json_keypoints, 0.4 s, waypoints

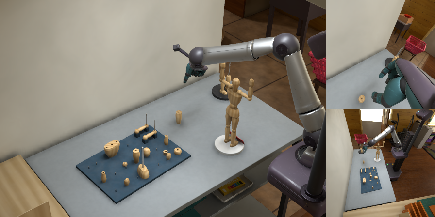R 689 98 265, 31 17 -94, 44 -90 -1, 23, tips 15 20 124, 16 73 125, 6 43 74, -9 40 66, -21 39 60. Base. Camera -703 1328 1517, 62 -49 -61, -62 -79 0
{"arm": {"points": [651.9, 78.1, 377.3, 679.1, 117.4, 265.2, 698.2, 78.7, 264.6], "thumb": [15.2, 20.2, 124.2], "index": [15.6, 73.4, 125.2], "middle": [6.2, 43.5, 74.0], "ring": [-9.5, 40.3, 66.1], "little": [-21.3, 39.0, 60.1]}, "base": [0.0, 0.0, 0.000]}

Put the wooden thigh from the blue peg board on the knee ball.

{"arm": {"points": [624.5, 218.5, 322.2, 637.7, 265.5, 210.5, 669.5, 236.2, 210.2], "thumb": [15.3, 19.7, 124.3], "index": [14.6, 73.4, 125.2], "middle": [6.2, 43.5, 74.2], "ring": [-9.5, 40.3, 66.2], "little": [-21.2, 39.1, 60.2]}, "base": [0.2, 0.0, 0.000]}
